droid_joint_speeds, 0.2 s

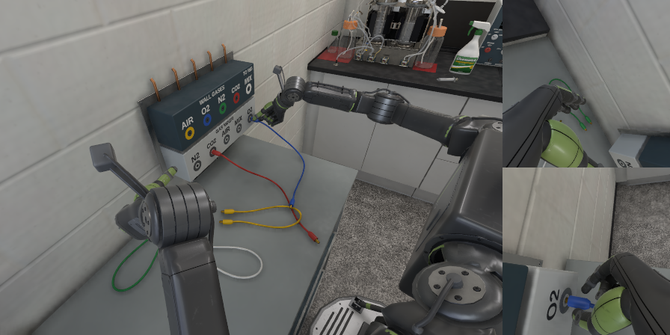R joints 78 28 -67 63 50 -70 142, 738 -202 156, 65 53 -55, 14 -79 -60, 12, tips 15 28 124, 16 66 125, 6 43 73, -10 41 63, -22 40 57. L joints 59 70 -23 111 -111 82 -49, 532 360 342, 69 -62 -37, -37 -74 56, 96, tips 15 12 123, 21 -106 124, 4 -106 125, -13 -107 122, -28 -104 102. Torso joints 418. Base. Camera 158 482 694, 51 -55 -66, -76 -65 -4

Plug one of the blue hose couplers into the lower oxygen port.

[-0.28, 0.36, -0.09, 0.65, -0.42, 0.54, 0.55, 0.87, 0.000, 0.000, 0.000, 0.000, 0.000, 0.000, 0.000, 0.000, 0.000, 0.000, -0.001, 0.005, 0.004, 0.000, 0.008, -0.01, 0.01, 0.00, 0.00, 0.00, -0.01, 0.00, 0.00, 0.000, 0.000, 0.000, 0.000, 0.000, 0.000, 0.000, 0.000, 0.000, 0.000, 0.000, 0.000, 0.000, 0.000, 0.000, 0.003, 0.000, 0.000, 0.00]
